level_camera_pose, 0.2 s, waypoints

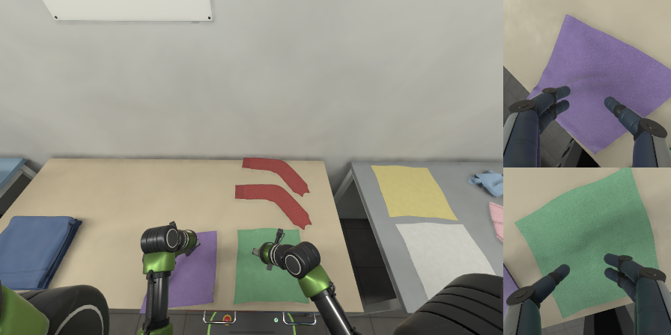R 66 794 208, 1 98 17, 96 4 -29, 49, tips 0 -34 145, 12 33 147, -12 33 146. L -258 794 218, -29 95 -7, 78 28 56, 50, tips 0 34 146, 12 -33 147, -12 -33 147. Base. Head 0 52. Camera 1661, 0 78 62, 100 0 0
R517699302501598517596504471049t500500500i500500500m500500500 L436698304471595493578528556050t500500500i500500500m500500500 B500500500 E500500

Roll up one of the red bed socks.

R516699302501598518596504471049 L435698304471595494578528556050 B503496500 E501500
